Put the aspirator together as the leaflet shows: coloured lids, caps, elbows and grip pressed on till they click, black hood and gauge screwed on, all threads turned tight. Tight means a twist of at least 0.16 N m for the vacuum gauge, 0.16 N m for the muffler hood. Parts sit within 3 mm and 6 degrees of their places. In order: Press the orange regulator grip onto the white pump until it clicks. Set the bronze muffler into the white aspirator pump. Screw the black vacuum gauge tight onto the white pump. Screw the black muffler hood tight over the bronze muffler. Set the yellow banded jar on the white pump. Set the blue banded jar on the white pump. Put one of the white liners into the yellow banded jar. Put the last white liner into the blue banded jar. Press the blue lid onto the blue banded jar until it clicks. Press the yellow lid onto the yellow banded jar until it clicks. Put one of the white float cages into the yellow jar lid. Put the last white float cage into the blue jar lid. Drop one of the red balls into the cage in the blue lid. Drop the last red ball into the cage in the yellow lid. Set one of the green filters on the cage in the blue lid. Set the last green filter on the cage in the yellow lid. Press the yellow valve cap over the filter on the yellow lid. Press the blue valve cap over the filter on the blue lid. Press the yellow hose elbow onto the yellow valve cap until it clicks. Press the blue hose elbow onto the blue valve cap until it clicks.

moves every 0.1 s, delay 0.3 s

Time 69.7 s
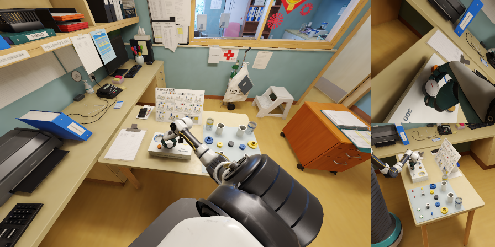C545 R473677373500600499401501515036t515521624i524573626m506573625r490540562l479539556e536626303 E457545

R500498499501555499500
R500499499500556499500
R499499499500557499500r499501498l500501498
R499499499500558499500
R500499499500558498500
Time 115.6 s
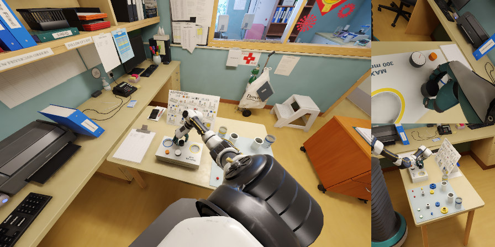C545 R493678381500600501410500457046t515516625i524577625m506578625r490540566l479539560e537614319 E457545

hold
R501497497500500500500
R500497498
hold
hold
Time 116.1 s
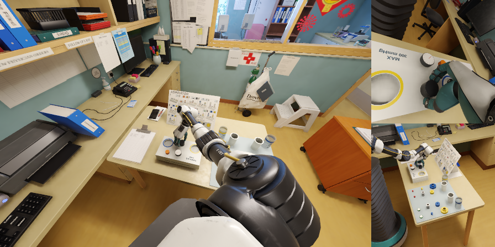C545 R493677380500600500429500430046t515516625i524577625m506578625r490540566l479539560e524608326 E457545

R500498498500502500500t500505500i500495500m500495500
R500498498500504500500
R501498498500505500500t500505500i500495500
R500498498500506500500t499500500i500495500m500495500
R500498498500512500500t500499500i500495500
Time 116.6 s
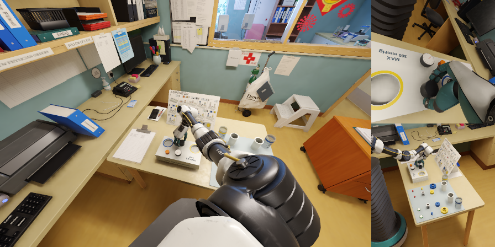C545 R493677380500600500429500430046t515517625i524577625m506578625r490540566l479539560e524608326 E457545

R500498498501520500500i499500500m500495500
R501499499501534500500t501510498i499498499m500499499
R501499499500546500500t502517497i499494498m500495498r500500497l500500498
R501498498500552501500t502522495i499489498m500492497l501500497
R500497498500551501500t502519496i499489498
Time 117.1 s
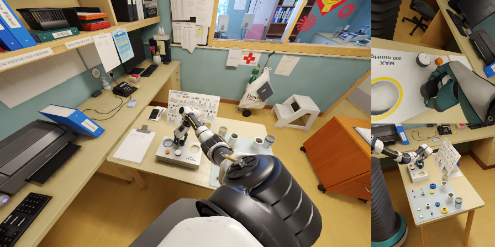C545 R493677380500600500417500445037t514518625i524571626m506570625r490540566l479539560e532612322 E457545

R499498498500549501500t503519496i499488498m500490497r500500497l501501497
R499498498501548500500
R499498498501548500500r500500497l500500498
R499498498501548500500i498489497r500500497l500500498
R499498498500549500500
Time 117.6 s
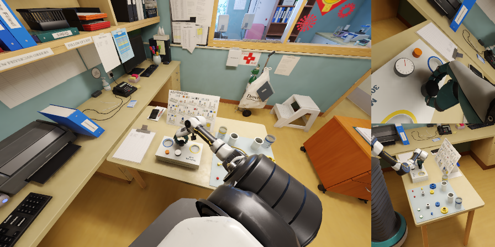C545 R493677380500600499403500524033t513522624i524571625m506571625r490540563l479539556e553620307 E457545

R499498498500551500500t505519495r500501497l500501498
R499498498501554499500
R499498499501556499500
R499498499500558499500r499501499l500501499
R499498499500559499500
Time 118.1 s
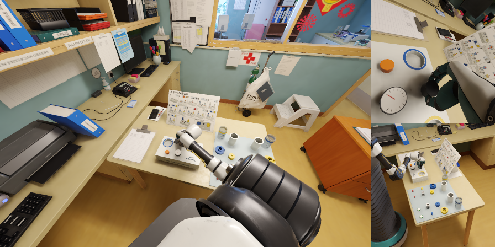C545 R493677380499600499453501588033t513523624i524571625m506571625r491540558l479540553e548629291 E457545

R498498499500559499500
R498498499500559499500i498488497r500501499l500501499
R499498499500559499500
R499498499499560499500
R499498499499559499500
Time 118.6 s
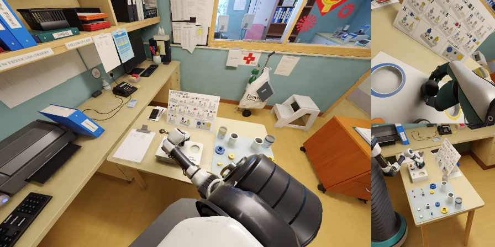C545 R493678381499600500549501587033t515523624i524571625m506571625r490541557l478541552e523632289 E457545

R499498499499547499500
R499497499499525499500
hold
hold
hold
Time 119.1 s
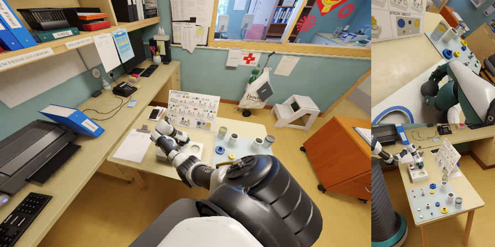C545 R493678381499600501599501516033t515522624i524571625m506570625r490542556l478542551e504621306 E457545

hold
hold
R499498500
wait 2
Rt503515497i499491498m500493498r500501500
R500497500500499500500t501505499i500497499m500498499
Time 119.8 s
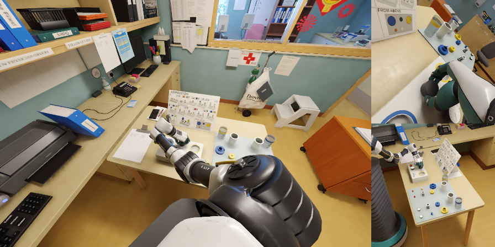C545 R493678380500600499600500503033t515522624i524571625m506570625r490542556l478542551e502619307 E457545

R500497500500496500500t500499500i500501500m500501500r500499500
R500498500501491500500t500497500i500503500m500503500r500499500
R499498500501475500500t500495500i500505500m500505500
R500499498500457500500t500495500i500506500m500505500r500499504l500498504
R501498497500447500500t500497500i500503500m500504500l500499503
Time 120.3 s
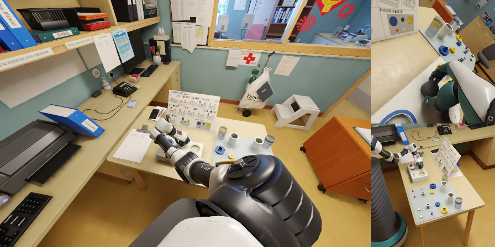C545 R493678381500600499600500507036t515521624i524572625m506572625r490542556l478542551e502619307 E457545

R501498497501445500500m500502500r500499507l501498506
R501498499501445500500l500500503
R500499499501445500500r500500504l500500503
R500499499500445500500l500500502
R500499499500445500500r500500502
